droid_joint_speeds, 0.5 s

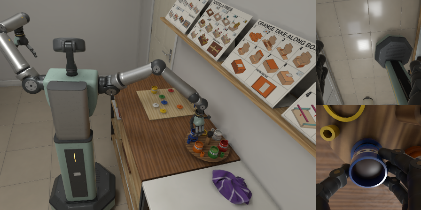R joints 19 130 -128 73 15 53 -117, -157 -801 98, -3 -1 -100, -96 -27 3, 48, tips 0 -34 145, 23 23 147, 0 32 146, -23 21 146. L joints -18 147 21 87 -83 53 -159, 490 412 319, 0 0 -100, 0 -100 0, 126, tips 0 76 145, 23 -74 147, 0 -74 147, -23 -74 147. Torso joints 685. Base. Camera -1219 -258 1104, 79 -19 -58, -15 -98 12

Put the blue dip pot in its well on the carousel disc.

[0.03, -0.04, -0.02, -0.01, 0.00, -0.04, 0.00, 0.73, 0.000, 0.000, 0.000, 0.000, 0.000, 0.000, 0.000, 0.000, 0.000, 0.000, 0.000, 0.000, 0.00, 0.00, 0.00, 0.00, 0.00, 0.00, 0.00, 0.00, 0.000, 0.000, 0.000, 0.000, 0.000, 0.000, 0.000, 0.000, 0.000, 0.000, 0.000, 0.000, 0.000, 0.000, 0.000, 0.000]
